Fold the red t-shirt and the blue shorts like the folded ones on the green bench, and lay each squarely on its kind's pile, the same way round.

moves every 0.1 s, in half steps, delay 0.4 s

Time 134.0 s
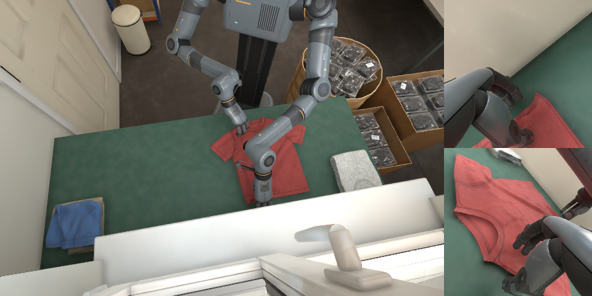C568 R522734375502600497559496419048t517514624i526579624m506579624r485579621e452702465 L539736293500600500484500599050t516487623i527420624m506420625r484420621e593683387

R500506484t500503500i500498500m500499500r500498500 L502504502t500497500i500502500
R498508482t501512498i499493499m500496499 L500506504498498500500t500493500i500504500m500503500r500501500
R497506486t499496500i500501500m500499500 Lt500502500i500501500
R499504490 L500502502500498502500
R501502494m500501501 L500500502
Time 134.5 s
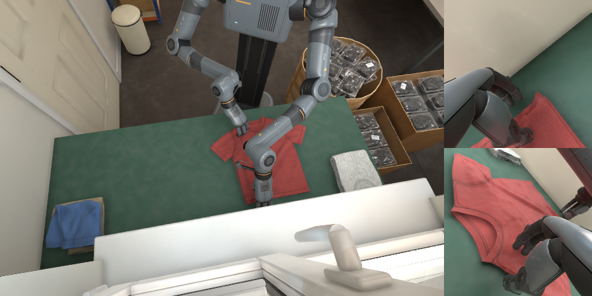C568 R522735373502600497559496419039t517521623i526575624m506577624r485577621e452702463 L539737294500600500483500599043t517481624i526422624m506421625r485422621e594683388

hold
hold
hold
R500504502 L500504500
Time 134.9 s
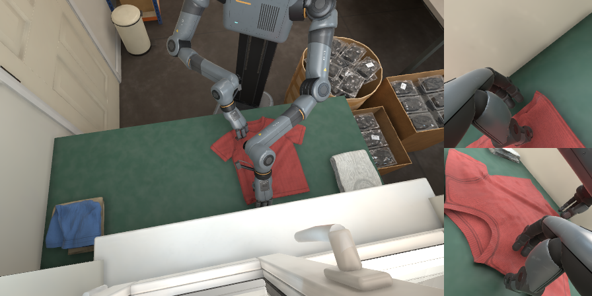C568 R522736370502600497559496420042t517518623i526576624m506576624r485577621e453702462 L539738294499600500482500598043t517483624i526423624m506423625r485422621e594684388

R500512502 L500512500
R500516500 L500516500
R500512500 L500512500
R500508500 L500510500
R500510500 L500510500
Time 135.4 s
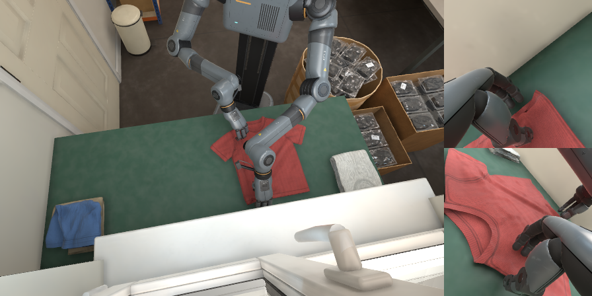C568 R522737370502600497559496419043t516517623i526576624m506577625r485577621e453702462 L539739294499600500482500598044t517483624i526423624m506423625r485422621e594684388

Rt501500500 L500510500
L500512500t500501500
hold
R500508500t501500501
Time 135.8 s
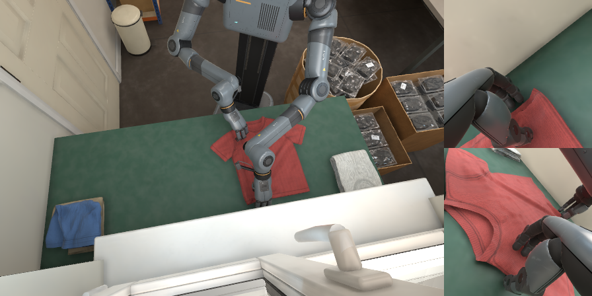C568 R522739370502600497559496419043t516517623i526576624m506577624r485577621e453702462 L539740294499600499482500598043t517483623i526423624m506423625r485422621e593684389

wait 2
Rt501505500i500495500m500495500r501494500 Lt501495500i500505500m500506500r500505500
Rt501510500i499490500m500489500r501489500 Lt501490500i499511500m500511500r501511500
Rt501512500i499489500m500488500r501488500 Lt501489500i499511500m500512500r501512500
Rt502516497i500494499m500497499r500496500 Lt501501500i500505500m500505500r500505500
Rt504532490i499487496m500494497r500496500 Lt501499500r500505500
Rt505541484i498481493m500491496r500497500 Lt502485497i499507498m500503498r501506500
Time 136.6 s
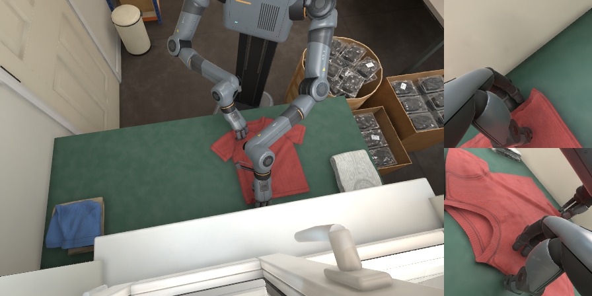C568 R522738370502600497559496420038t516518624i526572625m506572625r485572621e453702462 L539740295499600500482500598037t516482623i526428625m506428625r485427621e593684389

Rt503529487 Lt504470492i499515495m500508497
R498506500t502515494m500493499r500496500 L504512498t505459486i498519493m500511496
R498508498t502510496i499489497r500496500 Li499514495m500509497r500502500
R500508498t502505499i499491498m500497500 Lt503482493m500506499r500504500
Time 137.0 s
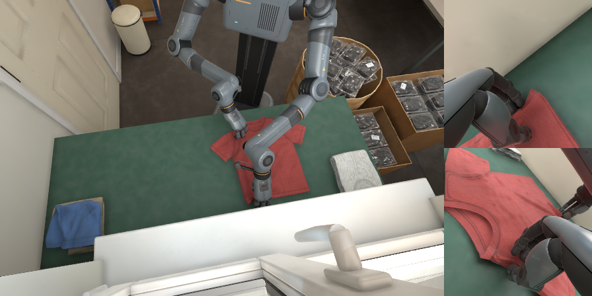C568 R522739370502600497559496420000t518545617i525559622m506563622r486564621e453702462 L539740295499600500482500598030t516481624i525435624m506434624r486436621e593684388

Rt501501501i499494499r500496500 Lt502488496i499508498r500504500
R498510500t500497502i500496499m500499500 L502508496t502493498i499506499m500502501r500505500
Rt500495503i500498500m500499501r500497500 L502510496t501498500i500505500m500501501r500504500
Rt500494503i500499501m500500501 L502512498t501500501i500503500r500504500
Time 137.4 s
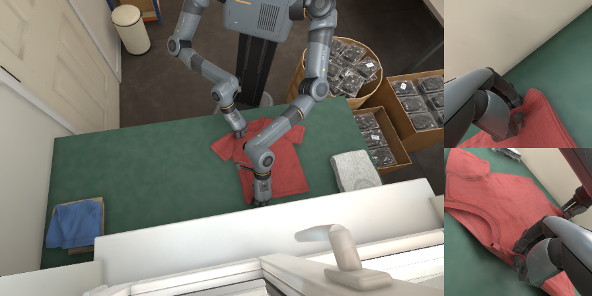C568 R522739370502600496559496420000t517547618i525559623m506560623r486560621e453702462 L539741295499600500482500598000t517458619i524444622m506444621r486441621e593685389

Rt500494502i500500501 Lt501502502i500502501m500500501r500503500
R498512500r500498500 Lt501503502i500501501r500503500
R498512500t500497501m500500501 Lt501504502i500500501m500500501
Rt500498501 Lt500504502r500502500
